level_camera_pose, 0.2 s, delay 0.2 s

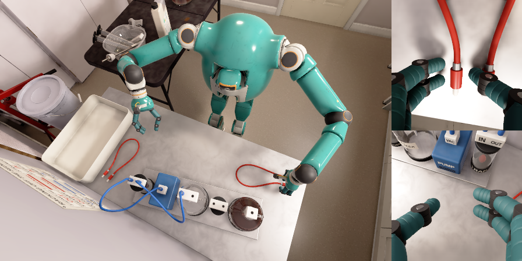R -274 730 354, 6 80 -59, -99 0 -11, 40, tips 0 -29 146, 12 28 147, -12 28 147. L 332 985 152, -2 100 0, 26 0 97, 28, tips 0 23 146, 12 -22 146, -12 -22 147. Base. Camera 1006, -9 90 42, 100 10 0
R432683339506580441401500489040t500500500i500500500m500500500 L583746288498600500526500597028t500500500i500500500m500500500 B500500500

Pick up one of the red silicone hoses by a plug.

L583747288498600500526500597029
